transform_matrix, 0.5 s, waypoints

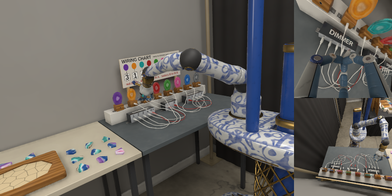R 609 258 985, 60 -19 -78, -7 -98 18, 0, tips 0 -8 133, 5 4 130, -7 7 134. Base. Camera -491 943 1347, 81 -52 -26, -56 -82 -11
matrix: 0.799 -0.073 0.597 0.609 0.052 -0.981 -0.189 0.258 0.599 0.182 -0.780 0.985; gripper: 0.000; thumb: 0.000 -0.008 0.133; index: 0.005 0.004 0.130; middle: -0.007 0.007 0.134
base: 0.000 0.000 0.000

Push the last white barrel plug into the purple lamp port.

matrix: 0.721 0.206 0.661 0.669 0.263 -0.965 0.013 0.374 0.640 0.165 -0.750 0.963; gripper: 0.015; thumb: 0.000 0.011 0.117; index: -0.014 -0.008 0.110; middle: 0.016 -0.009 0.108
